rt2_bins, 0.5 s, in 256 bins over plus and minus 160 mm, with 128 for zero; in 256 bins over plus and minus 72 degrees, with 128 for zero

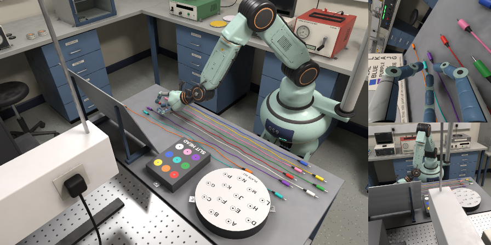R 418 -417 46, 25 -82 -51, -15 49 -86, 22, tips 0 -23 147, 15 8 146, -15 9 146. Base. Camera 1043 399 766, -53 -57 -63, -70 71 -4

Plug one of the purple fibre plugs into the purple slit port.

0 136 99 123 128 128 129 217 128 128 128 128 128 128 128 128 128 128 128 128
